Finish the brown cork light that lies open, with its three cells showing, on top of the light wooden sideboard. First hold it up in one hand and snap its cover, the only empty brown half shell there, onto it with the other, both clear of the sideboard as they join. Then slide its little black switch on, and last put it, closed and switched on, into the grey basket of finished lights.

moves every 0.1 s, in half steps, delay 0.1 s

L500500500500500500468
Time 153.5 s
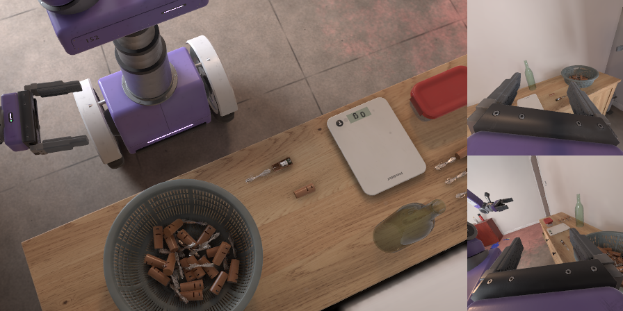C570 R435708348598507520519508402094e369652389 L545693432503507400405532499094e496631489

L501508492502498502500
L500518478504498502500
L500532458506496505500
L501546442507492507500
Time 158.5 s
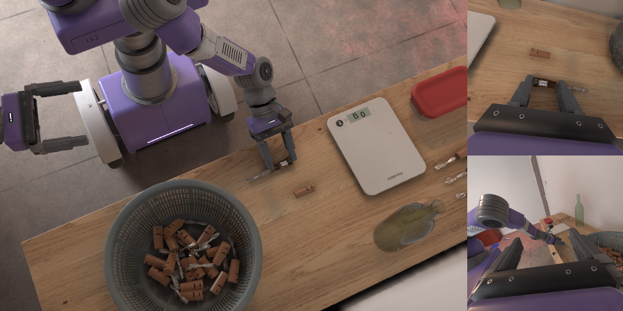C570 R435708348598507520519508402094e368652389 L533788350532564430409500459049e466694398

L500502500500500500490
L500502500500500500490
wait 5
R506506499500498500461 L500492502500502502500
R514510499 L500482502500504502500
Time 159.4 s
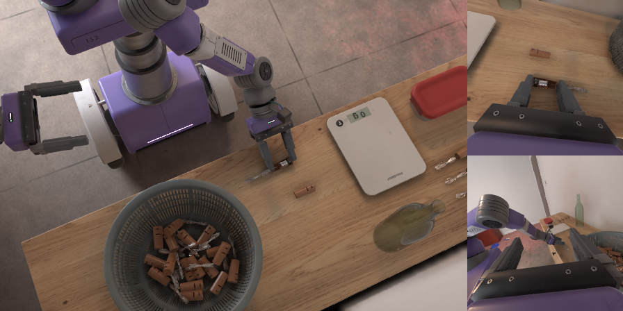C570 R436709348598507520520508402094e369652388 L533788351531564430409500459049e466694398

R524516498498498502500 L500470502500506500500
R528522499498496502500 L496458504500510500500
R532526499498494502500 L494438503500514500500
R536528497498494502500 L490426503500520500500e508436519
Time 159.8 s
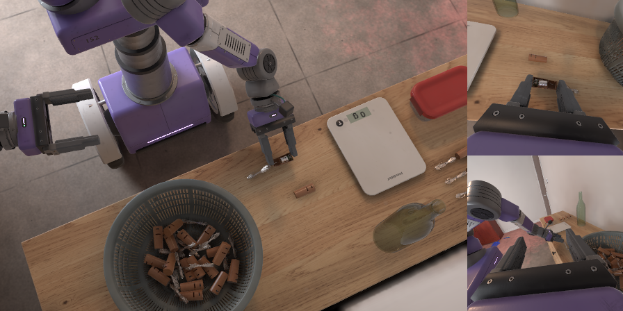C570 R441713347597508523522507403066e371655385 L532779351526564428406500466049e467685400

R538530498496494502500 L484428502500528500500e510442519
R538530498496494502500 L478436500500534500500
R538530498498496502500 L472450497500538500500
R539530496498496502500 L470462497500538500500
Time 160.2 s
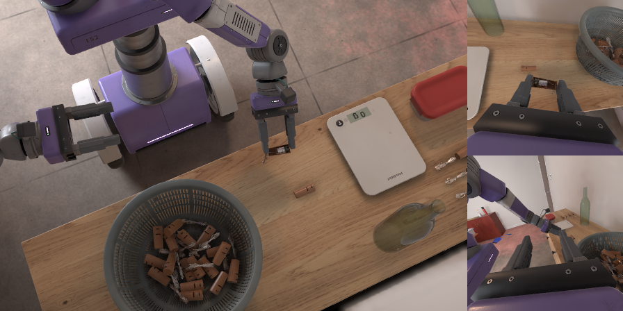C570 R450720347596510527527505404055e375660379 L527765352509564424401500489049e470674404

R538530498498494502500 L470470497500536500500
R538530498498494504500 L472474497500536500500
R538528498498494504500 L470476497500538502500e516494503
R538528498496496502500 L470476499500538502500
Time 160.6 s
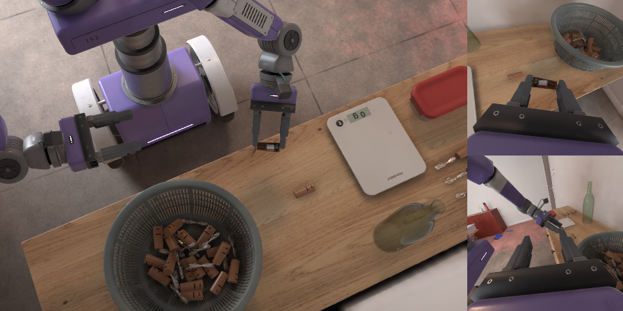C570 R458726346594512531531504405055e380665374 L521759351487564424401500517049e474670405

R536530497496496502500 L470476499500536500500
R536530497498494502500 L470474499500536500500
R536530497498494502500 L470476499500538500500
R538530498498494502500 L472476499500538500500
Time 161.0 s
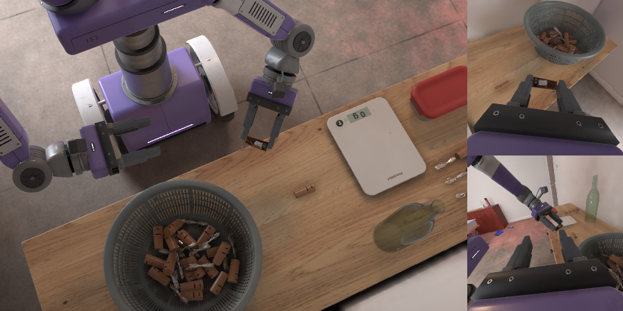C570 R466732345593514535535503406055e385671370 L514753351467564431410500543049e477668406

R538530498498496502500 L472476501500536500500e508500501
R538528498496496502500 L470474501500536500500e506502499
R538528500496496502500 L470474501500536500500e508502499
R540526502498494502500 L472474501500536500500e510502499
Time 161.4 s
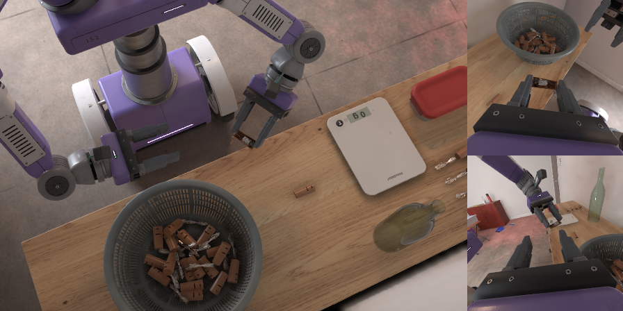C570 R475739345591516538538501408055e391677367 L508748351450564442425500566049e479668407

R542524504 L472476503500538502500e510504499
R542520506498498502500 L474476504500536502500e510506499
R543516510498498502500 L476478504500534500500
R543510514 L478480504500530500500
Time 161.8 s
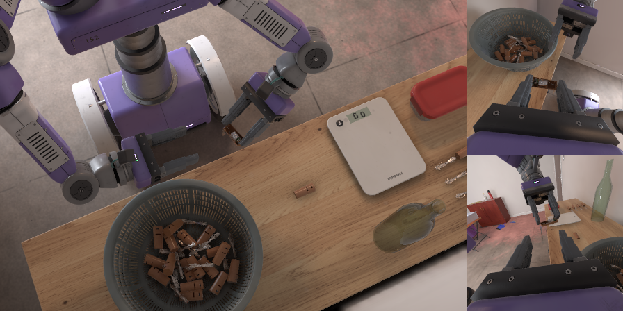C570 R484743346590517541541500409055e398681365 L502743352436564458445500583049e481669406

R537506516 L482484502500524500500
R529504513 L488488501500516500500
R519502510 L492492501500512500500
R513502507 L494494501500508500500
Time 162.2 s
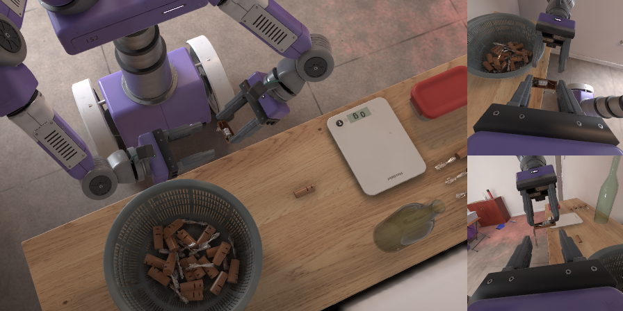C570 R490744349590517541541500409055e401682365 L499740353431565467457500590049e482669406

R508502505
hold
hold
R506498503
R512496505498500498500
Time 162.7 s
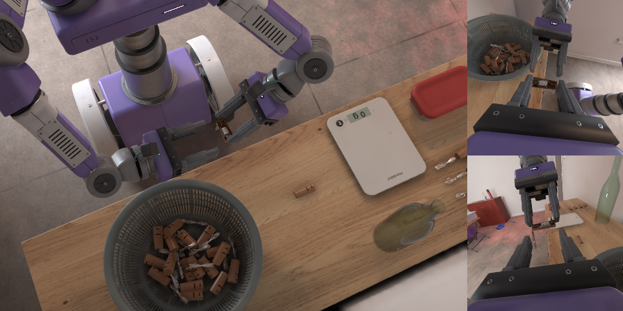C570 R491744350590517540541500409055e402682365 L499740353430564468459500591049e482669406

R519498508496500498500
R521500508
R517500508
R514502505
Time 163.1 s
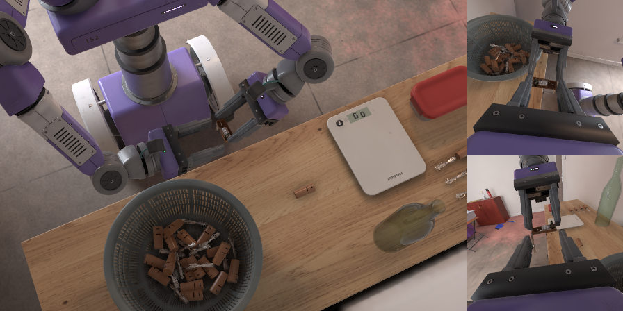C570 R495744351590517540541498409055e403682365 L499740353430564468458500591049e482669406

R510502505
R506502503
hold
hold
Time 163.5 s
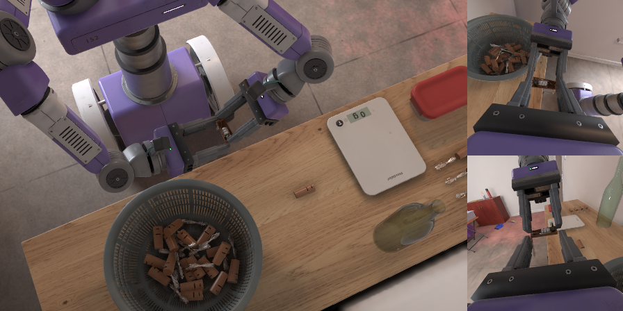C570 R497744352590517540541498409055e404683365 L499740353430564468458500591049e482669406

R500500500500500500460
R500500500500500500460
R500500502500500500460
hold
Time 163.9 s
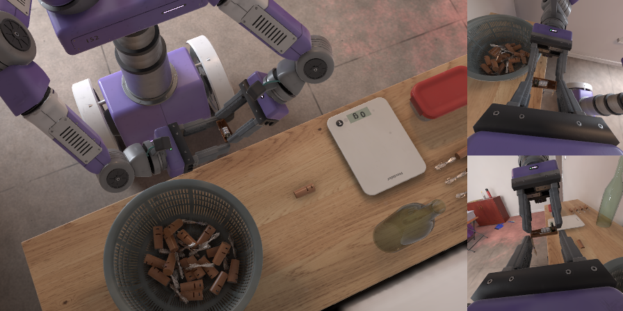C570 R497744352590517540541498409050e404683365 L499740353430565468459500591049e482669406

R500500500500498500490
R500500500500498498490 L500500498
R500500502500500498490
R500500502500500500500
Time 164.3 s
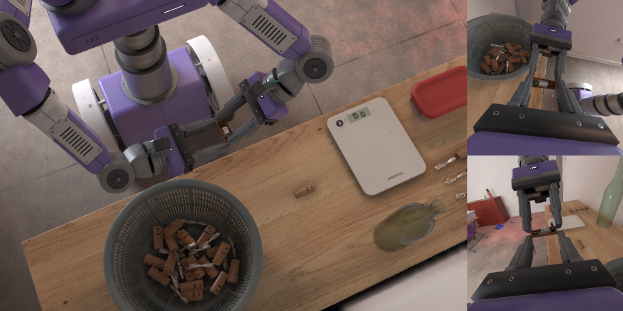C570 R497745352590516540541498409049e404683365 L499740353431565468459500591049e482669406

hold
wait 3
L500500500500500500513
hold
hold
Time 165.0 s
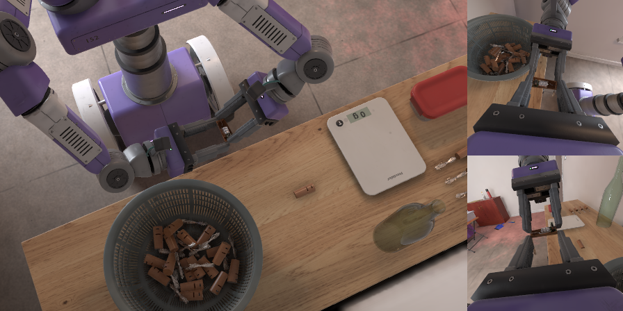C570 R497744352590517540541498409049e404683365 L499740353430565468459500591049e482669406

hold
hold
hold
L504496502
L512490505
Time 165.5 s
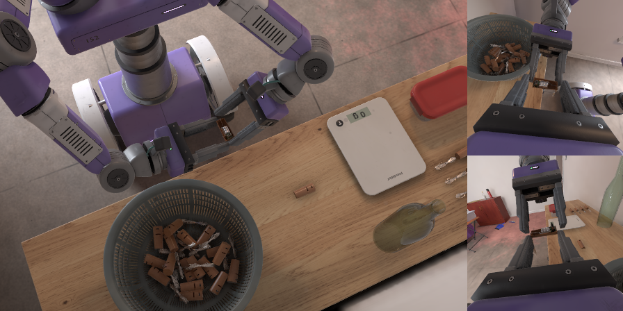C570 R497744352590517541542498409049e404683365 L499740353430565468459500591062e482669406

L525484510
L537478516
L545482510500490500500e533484515
L550498501498476502500e531486515
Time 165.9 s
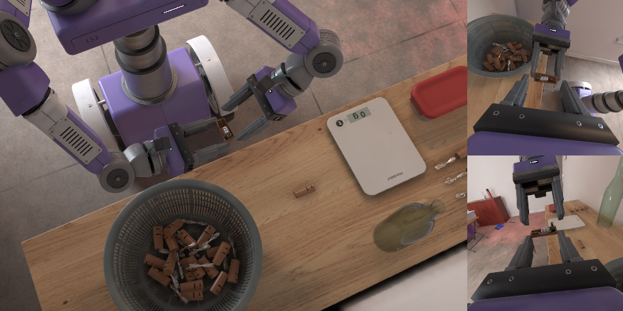C570 R497744352590517541541498409049e404683365 L504737355431565468458500591062e485668408

L547516492498466502500
L542528484500462500500
L534534479500462500500
L532536479500462500500
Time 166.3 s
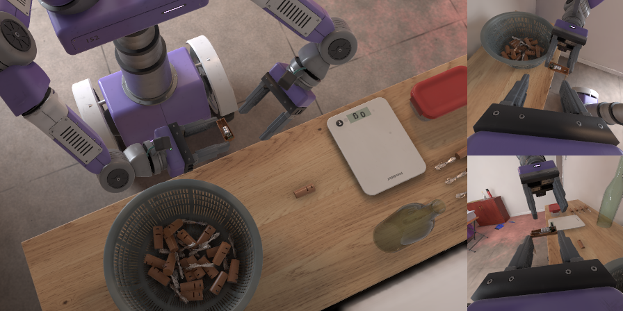C570 R497745352590517541541498409049e404683365 L514740353441564451437500577062e490667409

L532536481500462500500
L532536481498462500500e491510491
L534534481498462500500e489512489
L534534481500460500500e489510491
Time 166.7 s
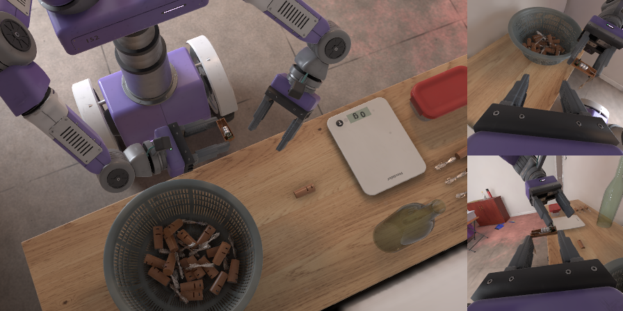C570 R497744352590517541541498409049e404683365 L521747348456563436418500557062e489669408

L534536483500460500500e489510493
L534536483498462498500e489514491
L534534481498462500500e489514491
L534534483500462500500e489516489
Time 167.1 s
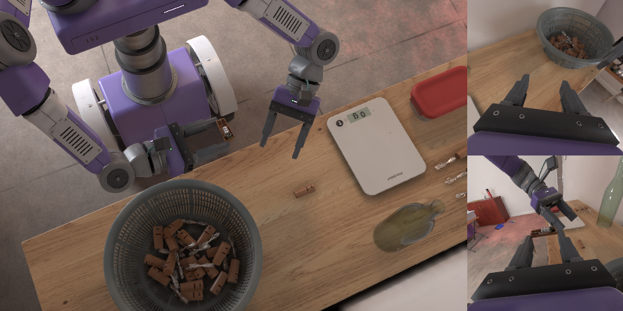C570 R497744352590517541541498409049e404683365 L529755345477563426405501530062e487672406

L534534483500462500500e487518489
L534536485500462500500e485520489
L534536485498462500500e485522489
L532536485498462500500e483526486
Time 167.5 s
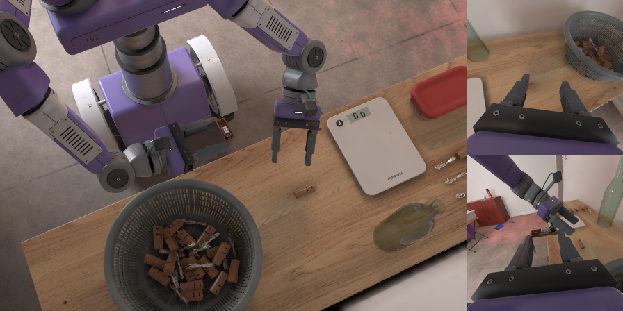C570 R497745352590517541541498409049e404683365 L536763341498562422400500502062e484676403

L532540485500462500500e481532484
L530546485500462500500
L526548484498466498500
L519548486500470498500e475548484
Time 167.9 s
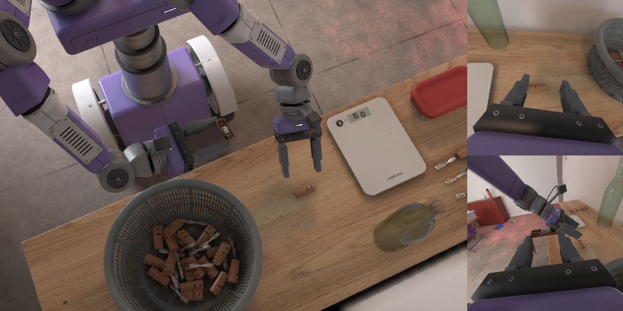C570 R497744352590517541541498409049e404683365 L543772338520562424403500475062e481684400

L511542487500478500500e475548486
L505532490498484500500
L504520496498490500500
L502508498500496500500
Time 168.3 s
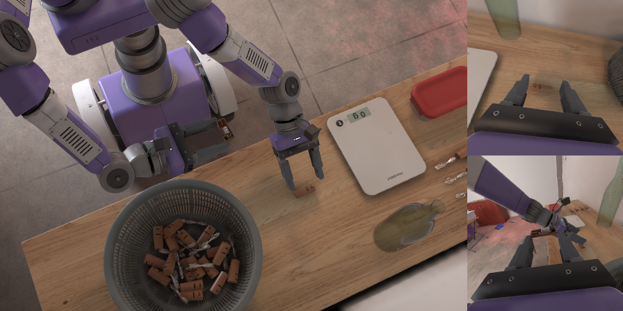C570 R497745352590517541541498409049e404683365 L545780335531561428408500460062e477692398

hold
hold
hold
L503508494
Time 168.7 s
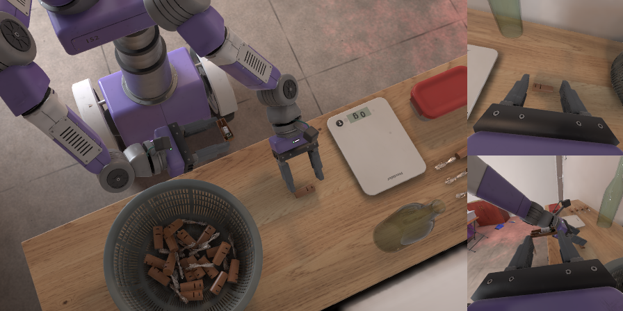C570 R497744352590517541541498409049e404683365 L545781335532562428409500459062e477692398

L505518488
L505526484
L505528484
L505522488
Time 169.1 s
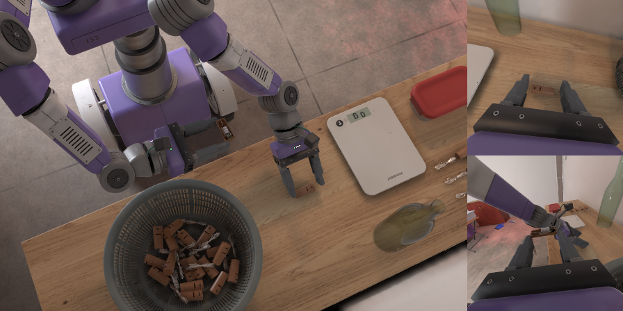C570 R497745352590517541541498409049e404683365 L546785332532562428409500459062e479697397

L505518494
L502512496
L500508496
L500504498
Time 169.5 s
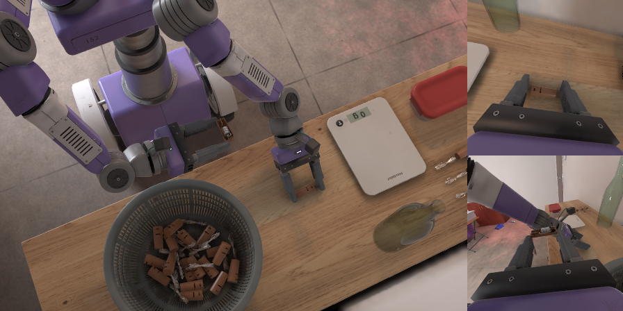C570 R497744352590517541541498409049e404683365 L547788331532562428409500459062e480700397

hold
L500500500500500500460
L500500500500500500460
L500500500500500500460
hold
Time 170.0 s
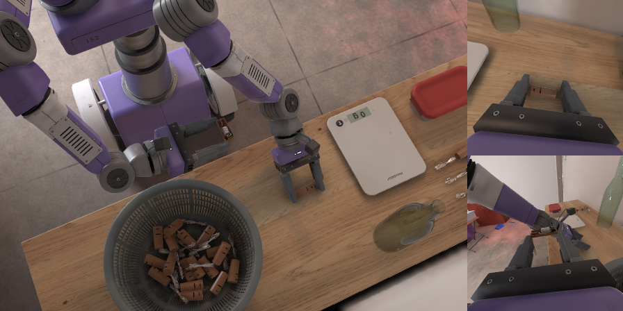C570 R497744352590517541541498409049e404683365 L547788331532562428409500459054e480700397

L500500500500500500460
L500500500500500500490
L500500500500500500490
L500500500500500500490
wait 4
L500488502500504500500
L498472502500508500500
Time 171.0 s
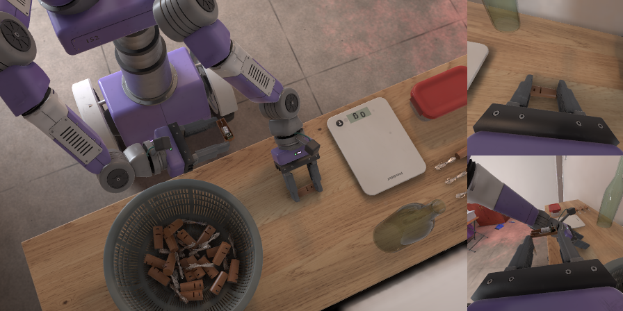C570 R497745352590517541541498409049e404683365 L547788331532562428408500460049e481699397

L496454504500512500500
L494440503500518500500e505452509
L489424507500524500500
L483412510500530498500
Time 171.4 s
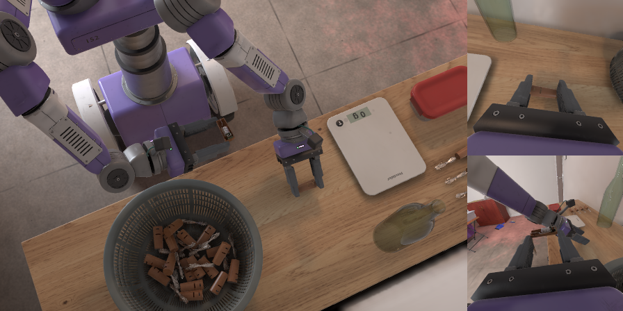C570 R497744352590517541541498409049e404683365 L546777332524561425405500470049e482689399

L474414516500534500500
L470424519500536500500e512442523
L466438521500538500500e508454521
L464446523500538500500e508460521
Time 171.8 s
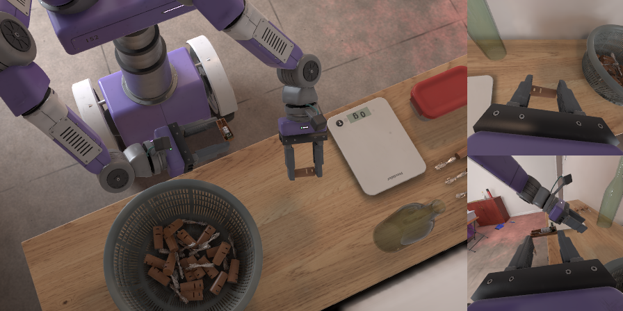C570 R497745352590517541541498409049e404683365 L540760336505561421400501494049e484675404

L462450525500538500500e508464519
L459452526500538500500
L459454526500536500500
L459456526500536500500
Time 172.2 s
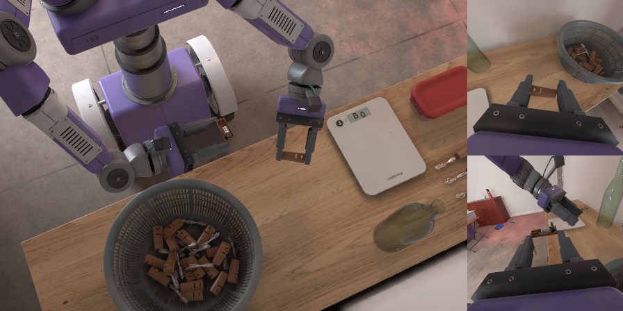C570 R497744352590517541541498409049e404683365 L532749341484561423402501522049e486668408

L459456526500538498500
L459454526500538498500e500478516
L459454526500538500500e501480514
L459454528500538500500e503480514
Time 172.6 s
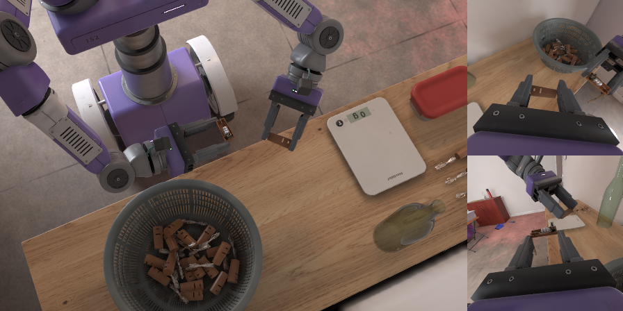C570 R497745352590517541541498409049e404683365 L523740347464562430412502547049e486662412

L461454528500536500500e501478514
R500500500 L461456528500536500500e501482514
L459460526500536500500e499484512
L454466522500538500500e495490510
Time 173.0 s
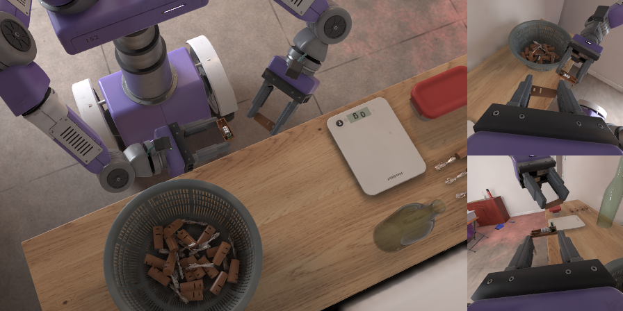C570 R497744352590517541541498409049e404683365 L515730353447562442428503569049e486658415

L445478509500538500500e490498501
L436494498500536500500
L437512488500530500500
L446526481500522500500
